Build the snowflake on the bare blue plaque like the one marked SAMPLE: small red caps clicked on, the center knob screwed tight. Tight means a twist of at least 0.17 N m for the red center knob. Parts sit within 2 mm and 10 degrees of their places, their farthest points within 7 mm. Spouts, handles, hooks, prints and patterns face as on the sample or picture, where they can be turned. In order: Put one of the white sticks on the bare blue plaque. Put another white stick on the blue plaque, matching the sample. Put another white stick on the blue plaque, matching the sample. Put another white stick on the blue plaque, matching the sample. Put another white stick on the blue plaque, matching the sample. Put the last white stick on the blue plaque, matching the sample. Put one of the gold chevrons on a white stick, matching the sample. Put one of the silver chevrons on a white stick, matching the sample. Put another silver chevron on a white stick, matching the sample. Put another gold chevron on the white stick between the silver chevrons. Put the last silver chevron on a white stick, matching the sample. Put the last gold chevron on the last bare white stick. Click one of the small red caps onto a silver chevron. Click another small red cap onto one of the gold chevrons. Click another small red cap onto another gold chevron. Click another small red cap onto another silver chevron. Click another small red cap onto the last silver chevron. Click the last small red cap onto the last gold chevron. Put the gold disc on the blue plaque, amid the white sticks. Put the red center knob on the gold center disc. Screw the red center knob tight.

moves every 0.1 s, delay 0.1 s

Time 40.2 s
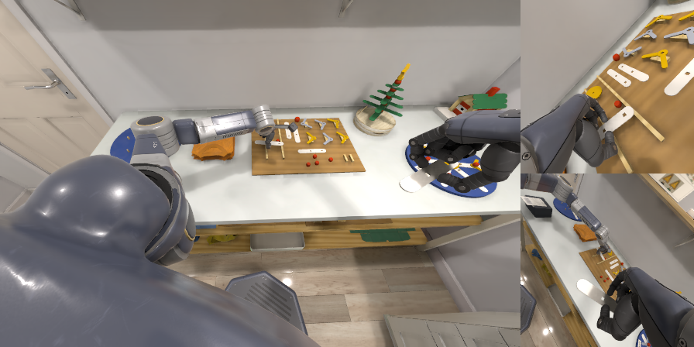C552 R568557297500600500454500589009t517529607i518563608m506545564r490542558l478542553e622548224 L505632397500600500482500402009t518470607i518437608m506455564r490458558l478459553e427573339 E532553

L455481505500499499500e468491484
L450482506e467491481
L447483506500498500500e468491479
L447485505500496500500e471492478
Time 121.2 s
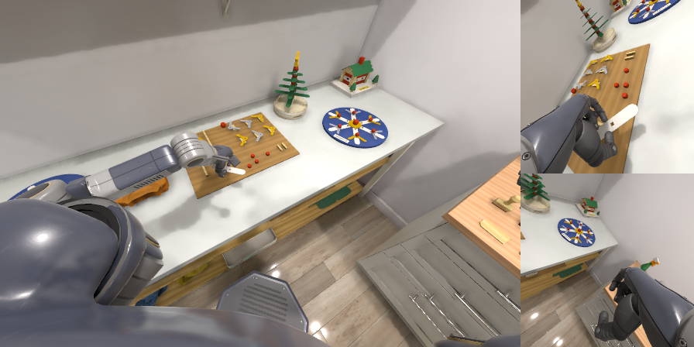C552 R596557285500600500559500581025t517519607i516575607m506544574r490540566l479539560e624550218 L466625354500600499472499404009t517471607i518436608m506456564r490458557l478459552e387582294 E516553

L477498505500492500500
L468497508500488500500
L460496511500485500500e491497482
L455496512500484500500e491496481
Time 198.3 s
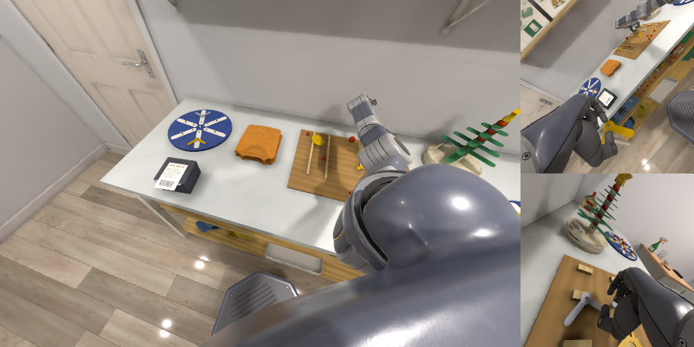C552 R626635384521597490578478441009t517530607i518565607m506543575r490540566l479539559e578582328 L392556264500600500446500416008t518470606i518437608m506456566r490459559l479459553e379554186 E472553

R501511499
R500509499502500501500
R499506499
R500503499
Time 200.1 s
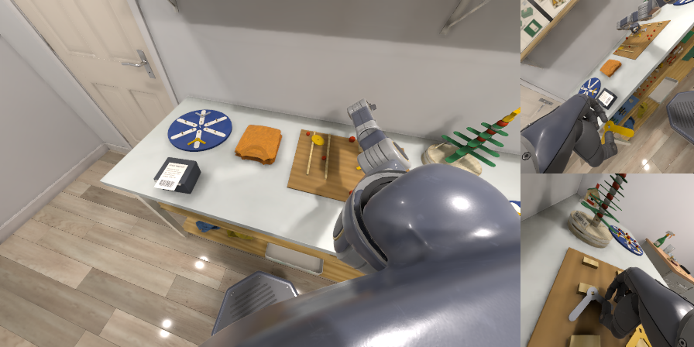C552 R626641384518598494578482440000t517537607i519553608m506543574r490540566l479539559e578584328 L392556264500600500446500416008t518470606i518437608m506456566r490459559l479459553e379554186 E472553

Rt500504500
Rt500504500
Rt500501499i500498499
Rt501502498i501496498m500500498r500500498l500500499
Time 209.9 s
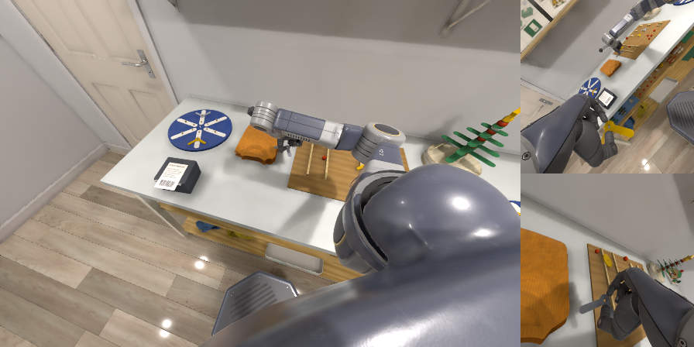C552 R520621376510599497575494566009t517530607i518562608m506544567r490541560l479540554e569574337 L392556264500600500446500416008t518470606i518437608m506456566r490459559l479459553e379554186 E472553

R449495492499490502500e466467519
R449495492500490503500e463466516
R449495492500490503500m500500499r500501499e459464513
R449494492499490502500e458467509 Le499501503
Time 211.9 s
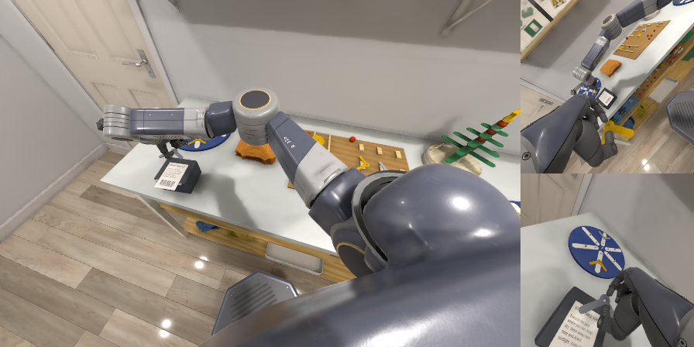C552 R423612363500600500519500598009t517530607i518562608m506544566r490542559l479540554e497554333 L392556264500600500446500416008t518470606i518437608m506456566r490459559l479459553e380554186 E472553

hold
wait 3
R503499500
hold
hold
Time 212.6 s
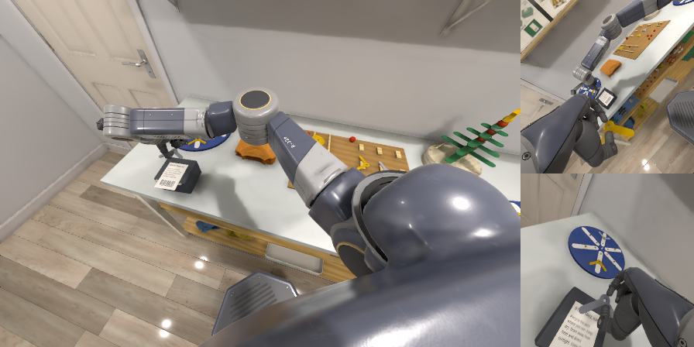C552 R423611363500600500519500598009t517530607i518562608m506544566r490542559l479540554e497554333 L392556264500600500446500416008t518470606i518437608m506456566r490459559l479459553e380554186 E472553

hold
B501501499
B502506495
B505513489
B508520483
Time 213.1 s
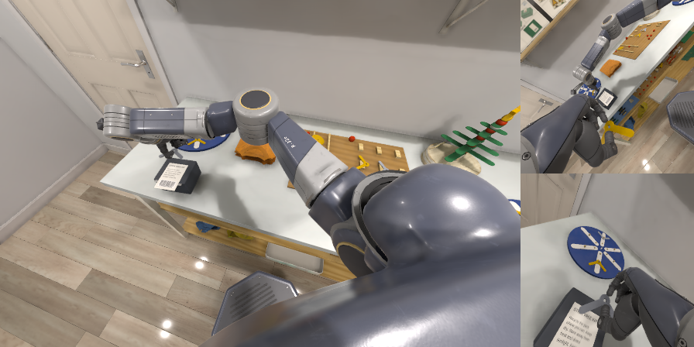C552 R422611363499600500519500598009t517530607i518562608m506544566r490542559l479540554e496554333 L392556264500600500446500416008t518470606i518437608m506456566r490459559l479459553e379554186 E472553

B512526478
B514531473
B517537468
B519542464
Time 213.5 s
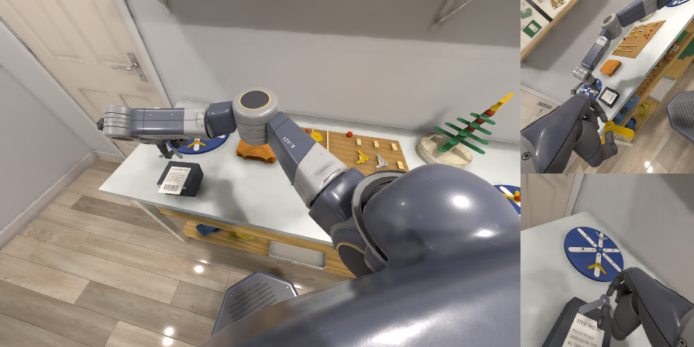C552 R422611363500600500519500598009t517530607i518562608m506544566r490542559l479540554e496554333 L392556265500600500446500416008t518470606i518437608m506456566r490459559l479459553e379554186 E472553

B521547460
B523550456
B525554453
B527557450
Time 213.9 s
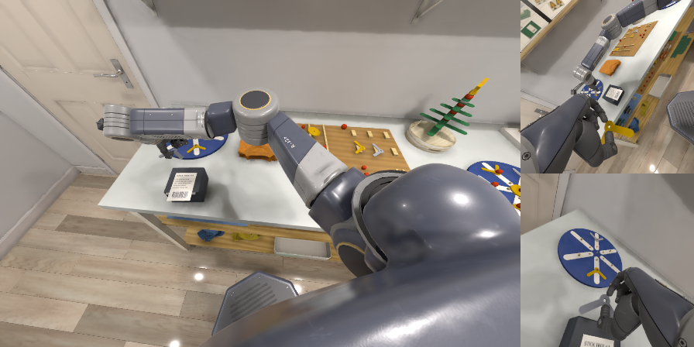C552 R423611363500600500519500598009t517530607i518562608m506544566r490542559l479540554e497554333 L392556265500600500446500416008t518470606i518437608m506456566r490459559l479459553e379554186 E472553

B528560448
B529561446
B529562446
B530563445
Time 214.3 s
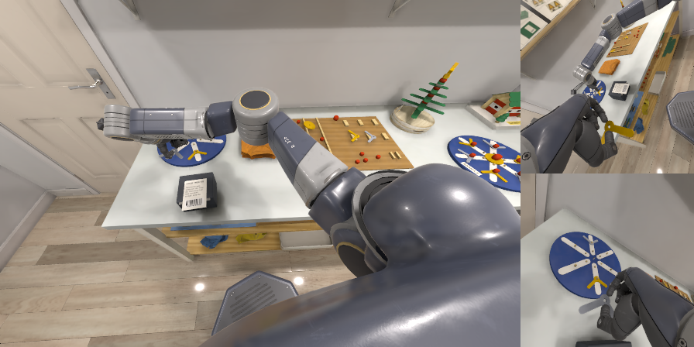C552 R423611363500600500519500598009t517530607i518562608m506544566r490542559l479540554e497554333 L392557265500600500446500416008t518470606i518437608m506456566r490459559l479459553e380554186 E472553

B529562445
B529561446
B528560448
B527558450
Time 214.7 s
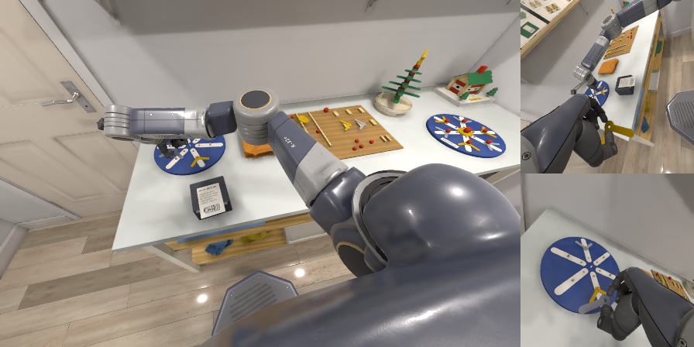C552 R423611363500600500519500598009t517530607i518562608m506544566r490542559l479540554e497554333 L392556265500600500446500416008t518470606i518437608m506456566r490459559l479459553e380554186 E472553

B525554453
B524550456
B522547459
B519543463
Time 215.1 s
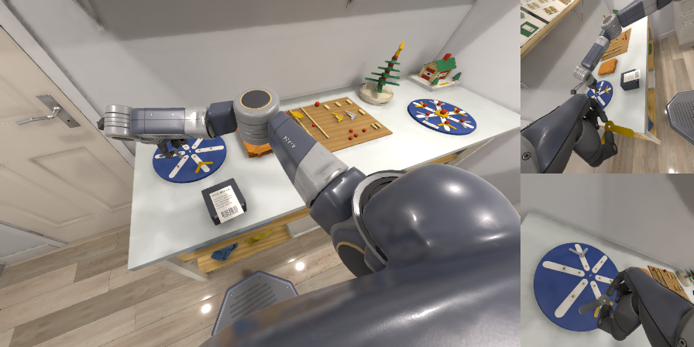C552 R423611363500600500519500598009t517530607i518562608m506544566r490542559l479540554e498554333 L392556265500600500446500416008t518470606i518437608m506456566r490459559l479459553e380554186 E472553

B516537468
R502499498500499500500 B514531473
B511526478
R503499500500500500500 B508520483
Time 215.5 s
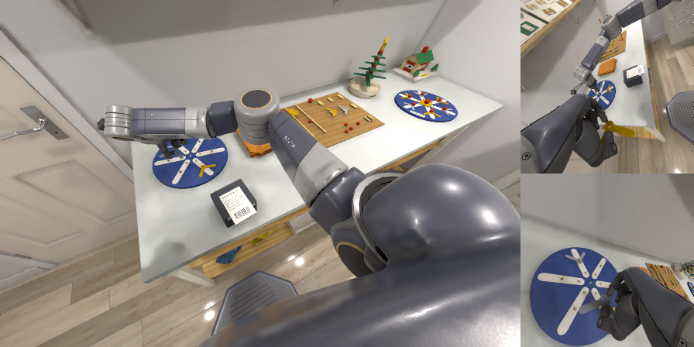C552 R423612363500600500518500598009t517530607i518562608m506544566r490542559l479540554e498554333 L392557264500600500446500416008t518470606i518437608m506456566r490459559l479459553e380554186 E472553

B506513488
B503506494
hold
hold
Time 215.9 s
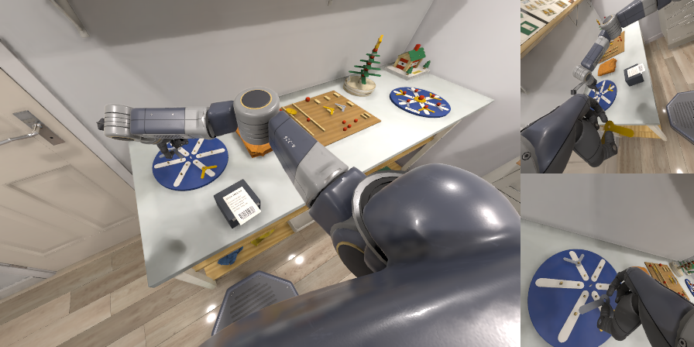C552 R423612363500600500518500598009t517530607i518562608m506544566r490542559l479540554e498554333 L392556264500600500446500416008t518470606i518437608m506456566r490459559l479459553e380554186 E472553

hold
hold
hold
hold
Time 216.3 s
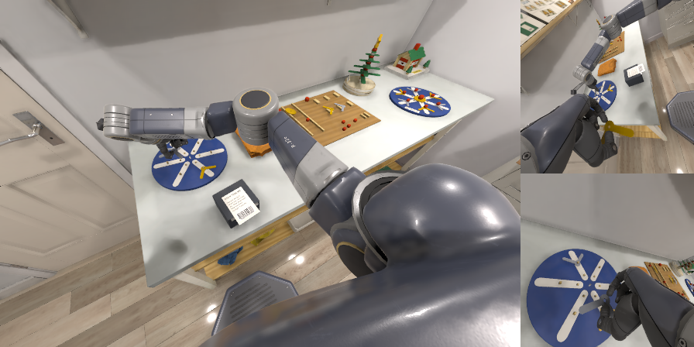C552 R423611363500600500518500598009t517530607i518562608m506544566r490542559l479540554e497554333 L392556264500600500447500416008t518470606i518437608m506456566r490459559l479459553e380554186 E472553

hold
hold
R501503499
R500509498
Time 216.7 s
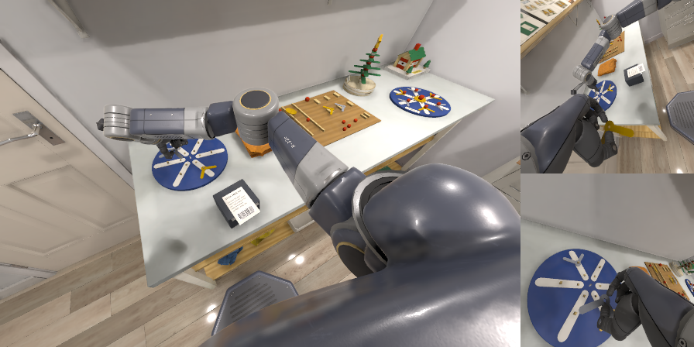C552 R423612363500600500518500598009t517530607i518562608m506544566r490542559l479540554e497555333 L392556264500600500446500416008t518470606i518437608m506456566r490459559l479459553e380554186 E472553

R498518497
R497525496
R496532495t500501499i500495498l500500499
R496535496
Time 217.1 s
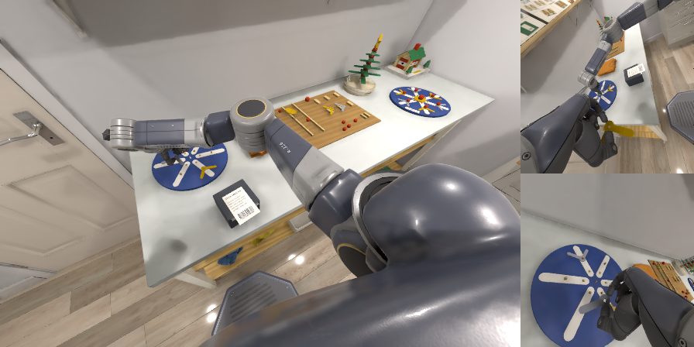C552 R421623362500600500518500598009t517529607i518562608m506544566r490542559l478540554e495561331 L392556264500600500446500416008t518470606i518437608m506456566r490459559l479459553e380554186 E472553

R496533496e492516491
R497528496500499501500e493513493
R498520497e493510494
R500512498
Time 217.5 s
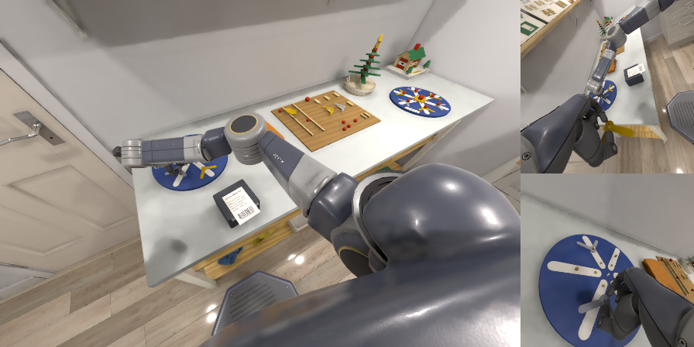C552 R419636360500600499517501598009t518529607i518562608m506544566r490542559l478540553e492567328 L392556264500600500446500416008t518470606i518437608m506456566r490459559l479459553e380554186 E472553

R501504499
R501501499
hold
hold
R502500499500502500500
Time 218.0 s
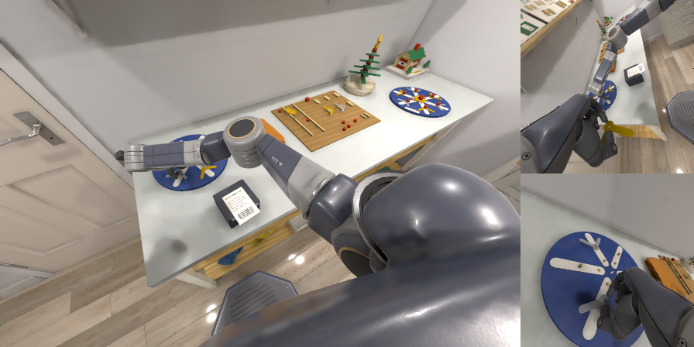C552 R419637360500600500517500598009t518529607i518562608m506544566r490542559l478540553e491568328 L392557264500600500446500416008t518470606i518437608m506456566r490459559l479459553e380554186 E472553

R502501499501504500500
R502502498501505500500
R502503497501505499500
R502505498500504499500
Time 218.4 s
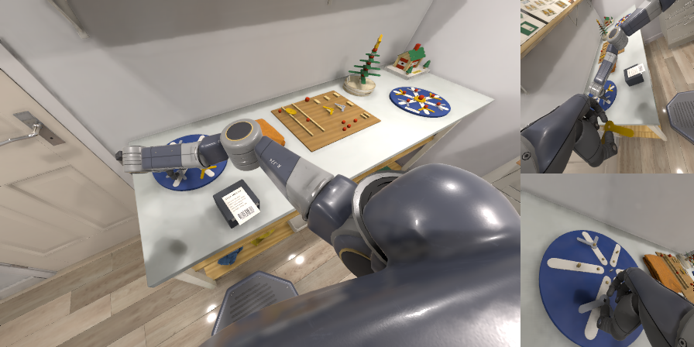C552 R419638360500600501524499597009t518529607i518562608m506544566r490542559l478540553e489569326 L392557264500600500446500416008t518470606i518437608m506456566r490459559l479459553e380554186 E472553

R501506499500502500500
R501506500
R501506499
R502504499
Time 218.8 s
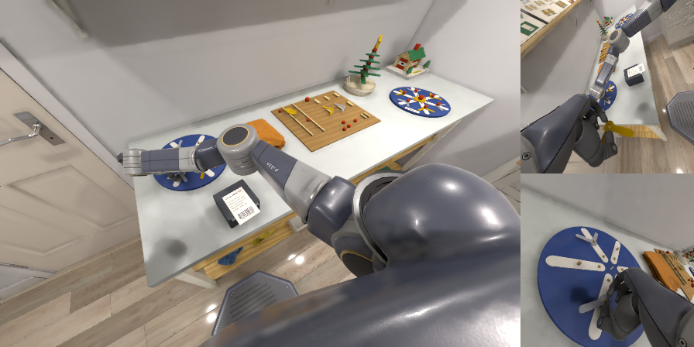C552 R419641360501600501526499597009t518529607i518562608m506544566r490542559l478540553e488570324 L392557264500600500446500416008t518470606i518437608m506456566r490459559l479459553e380554186 E472553

R502502499
Ri501497498l501500501
Rm500500501r500500501
hold
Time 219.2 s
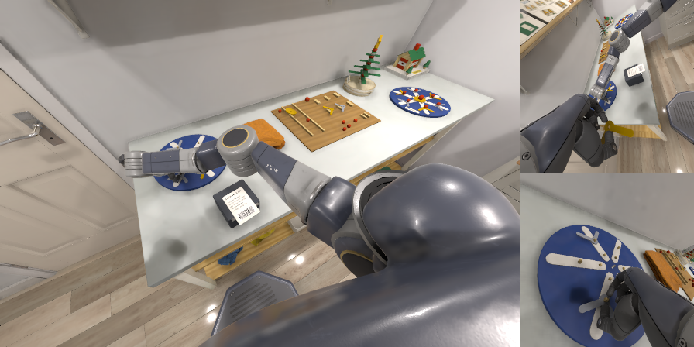C552 R419642359501600501526499597009t518529607i518562608m506544567r490542559l479540554e488571324 L392557264500600500446500416008t518470606i518437608m506456566r490459559l479459553e380554186 E472553

Rt499501499l500500501
Ri500497499 L501500499
Rt500500499i500499500 L497503498
Rt500499500i500501500l500500499 L492508496
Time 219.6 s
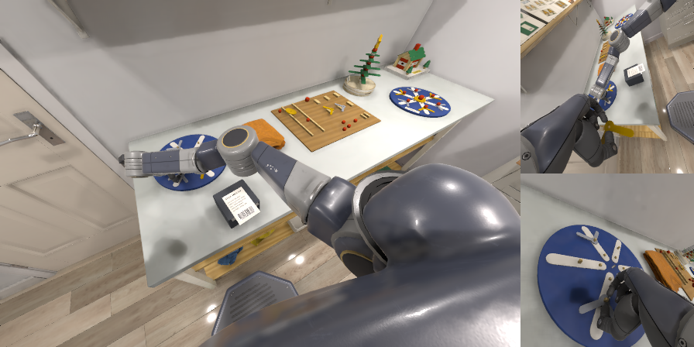C552 R419642359501600501526499597009t517529607i518562608m506544567r490542560l478540555e488571324 L391557264500600500446500416008t518470606i518437608m506456566r490459559l479459553e380555186 E472553

Rt500498500i500502500 L484516494501499501500
Rt500496501i500504500 L476524492501498502500
R501497500t499490500i499512499m500499503r500500502l501499502 L469530489e506523492
R501495500m500499505r500498503l501498503 L465533488500499502500e507522492
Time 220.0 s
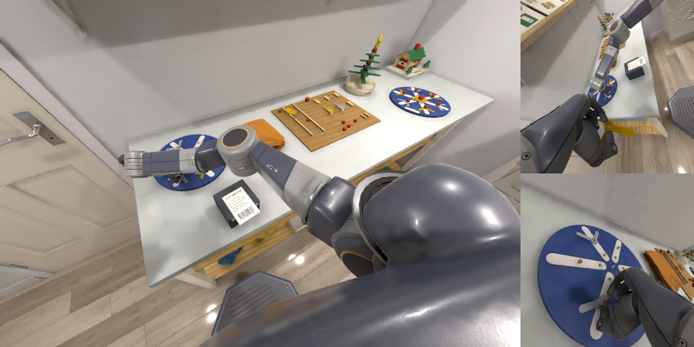C552 R419641359500600501526499597017t517524607i518568608m506544568r490542560l478540554e488571324 L381567261499600501448500415008t518470606i518437608m506456566r490459559l479459553e382563183 E472553

R502492500i499507500m500500505r500499504 L465534488501498503500e508522493
R502489500i499502500r500499503l500500502 L466533488501498503500e507519495
R504486500m500500502l500500502 L466533488501498502500e506518497
R506482501500498500500r500500502 L466533489501498502500e505517499
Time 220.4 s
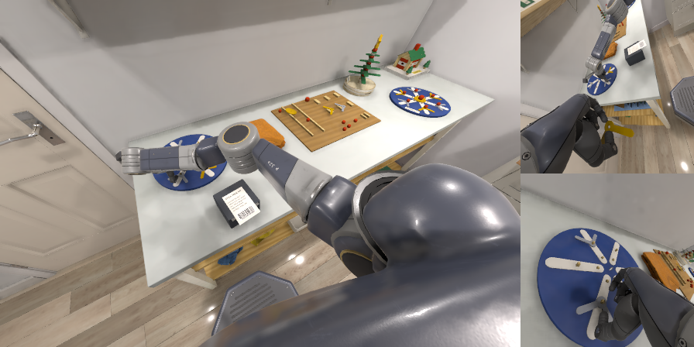C552 R419637360500600501526499597026t516518607i516575608m506544573r490540564l479539558e489568326 L365582256496600502450500413008t518470606i518437608m506456566r490459559l479459553e385572180 E472553

R513476504500494500500m500500501l500500502 L466533489501498503500e504515501
R521472506499489500500 L466533488e503513502
R529466509499485500500 L466532488501499503500e501511504
R534464509499483500500 L466532489501498503500e499509506
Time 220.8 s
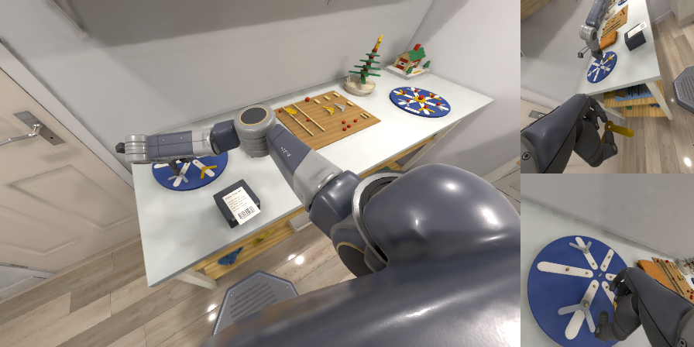C552 R427625362500600501511499599026t516518607i516575608m506544574r490540566l478539559e503561336 L349597251493600504452500412008t518470606i518437608m506456566r490459559l479459553e387578181 E472553

R534466509500483500500 L466533489501498503500e498507507
R529471508500485500500 L466533488e496505509
R520479505499489500500 L465533488501498502500e494504512
R512487503499494500500 L464533488501498503500e492502514
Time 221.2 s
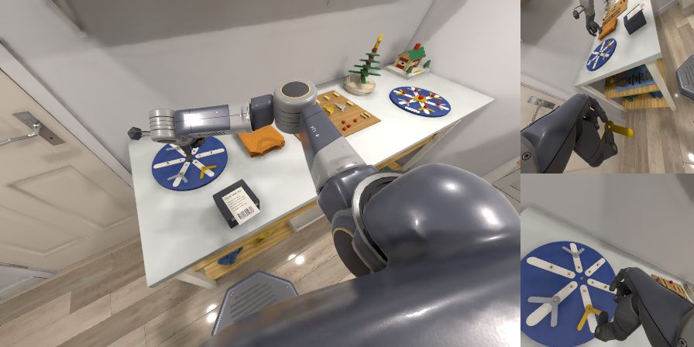C552 R439613366500600500489500599026t516518607i516575608m506544574r490540566l478539560e521553343 L333612246491599505455501411008t518470606i518437608m506456566r490459559l479459553e385581185 E472553

R506494501500497500500 L467531489
R503498500500499500500 L472527491500499502500
L481518494500498502500
L489510495
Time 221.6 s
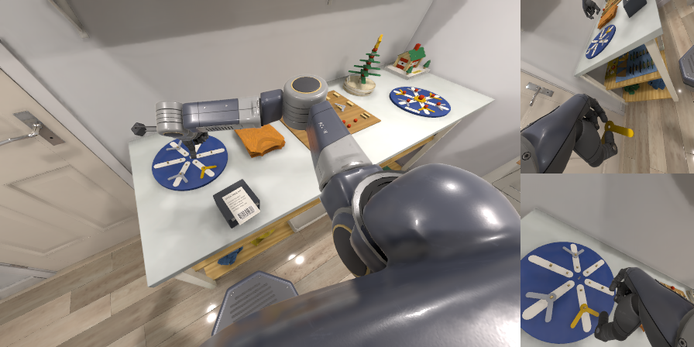C552 R440611366500600500486500599026t516518607i516575608m506544574r490540566l478539560e523553344 L320624243489599506456500410008t518470606i518437608m506456566r490459559l479459553e382581191 E472553

L496503497
hold
hold
hold
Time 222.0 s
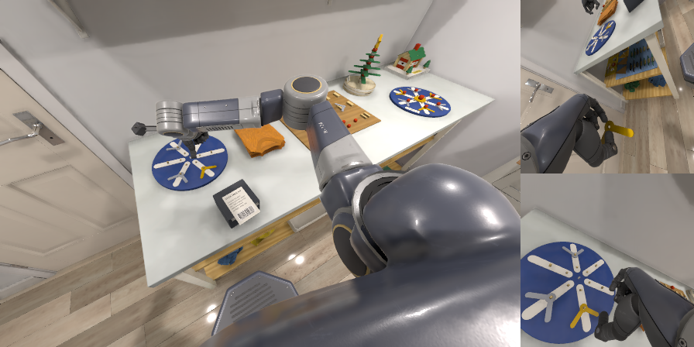C552 R440611366500600500487500599026t516518607i516575608m506544574r490540566l478539560e523553344 L319625242488599506457500410008t518470606i518437608m506456566r490459559l479459553e381581192 E472553

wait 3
L502499500
hold
hold
L501499500 B500500499
B499498491
B497495476
B496491460
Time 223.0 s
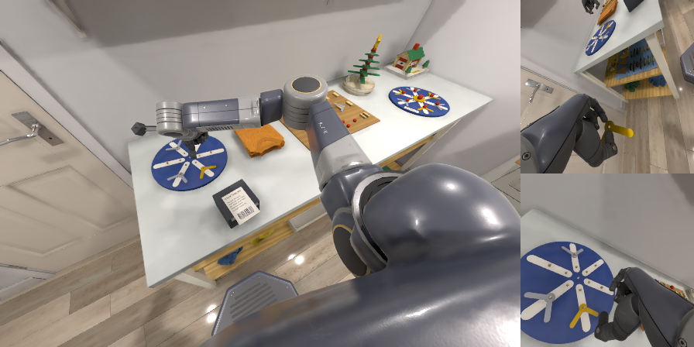C552 R440611366500600500487500599026t516518607i516575608m506544574r490540566l478539560e526553344 L319626242488599506457500410008t518470606i518437608m506456566r490459559l479459553e382581194 E472553

L504497501500500501500 B494488447
B493486437
B492486432
B493486433
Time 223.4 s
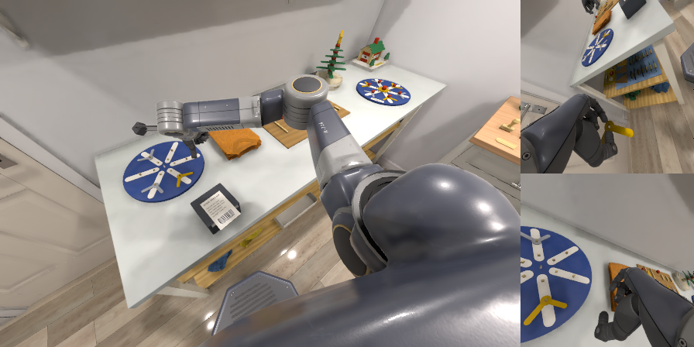C552 R441612366500600500487500599026t516518607i516575608m506544574r490540566l478539560e527553343 L319625243487599506457500410008t518470606i518437608m506456566r490459559l479459553e381581195 E472553

B493487438
B494488447
L501499499 B495491459
B498495475
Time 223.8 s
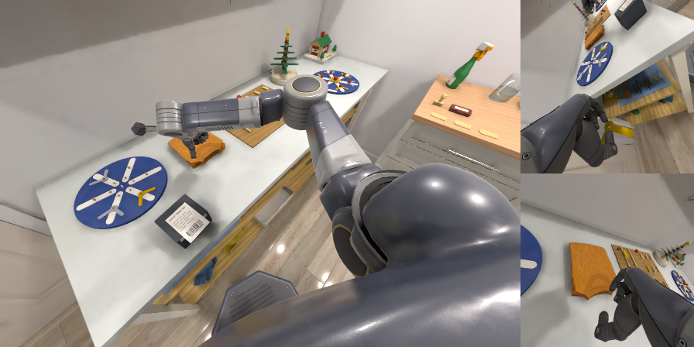C552 R440611366500600500487500599026t516518607i516575608m506544574r490540566l478539560e525553343 L319625242488599506457500410008t518470606i518437608m506456566r490459559l479459553e381581193 E472553

B500498489
B503499488
R499500499 B506498474
B509496457
